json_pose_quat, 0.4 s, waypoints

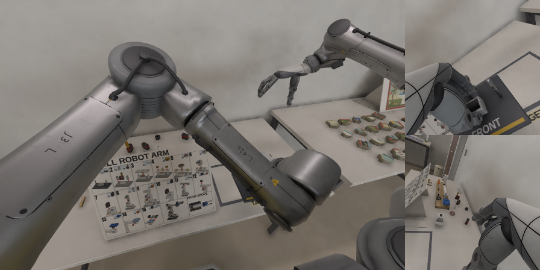R 619 -430 352, -10 25 -96, 49 85 18, 104, tips 9 -10 133, 25 112 135, 6 113 135, -11 113 131. L 366 -257 202, 3 -1 -100, -100 -7 -3, 22, tips 15 -32 134, 27 -69 135, 8 -70 136, -11 -46 60. Base. Camera 139 -24 637, 74 -15 -66, -20 -98 0
{"right": {"position": [0.619, -0.430, 0.352], "rotation": [0.078, -0.247, -0.959, -0.112], "gripper": 0.104, "thumb": [0.009, -0.010, 0.133], "index": [0.025, 0.112, 0.135], "middle": [0.006, 0.113, 0.135], "ring": [-0.011, 0.113, 0.131]}, "left": {"position": [0.366, -0.257, 0.202], "rotation": [0.007, -0.731, 0.683, -0.016], "gripper": 0.022, "thumb": [0.015, -0.032, 0.134], "index": [0.027, -0.069, 0.135], "middle": [0.008, -0.070, 0.136], "ring": [-0.011, -0.046, 0.060]}, "base": [0.000, 0.000, 0.000]}

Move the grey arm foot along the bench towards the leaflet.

{"right": {"position": [0.619, -0.429, 0.352], "rotation": [0.078, -0.247, -0.960, -0.111], "middle": [0.007, 0.113, 0.135]}, "left": {"position": [0.366, -0.257, 0.207], "rotation": [0.007, -0.731, 0.682, -0.017], "gripper": 0.007, "thumb": [0.020, -0.072, 0.115], "index": [0.022, -0.049, 0.127], "middle": [0.006, -0.049, 0.125]}, "base": [0.011, -0.035, 0.016]}
